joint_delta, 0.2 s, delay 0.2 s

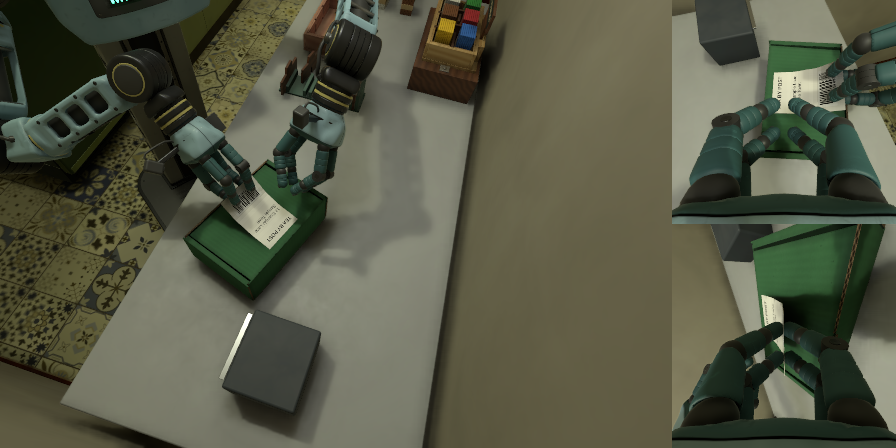R joints 44 28 -46 116 -155 86 40, 558 -70 118, 69 20 -69, -66 -19 -72, 0, tips 19 -7 131, 19 6 131, -19 7 130, -19 -7 131. L joints 84 27 -79 72 -77 60 -122, 613 9 141, 21 -63 -75, -95 -32 0, 8, tips 19 12 131, 19 -12 131, -19 -12 131, -19 12 131. Torso joints 611. Base. Camera 921 -195 653, -35 36 -87, 62 78 7

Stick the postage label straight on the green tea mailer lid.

R477512492506486480506500t500504498i500494497m500497499r500505498 L490384500361508500430501t500501499i500500500m500500500r500500500
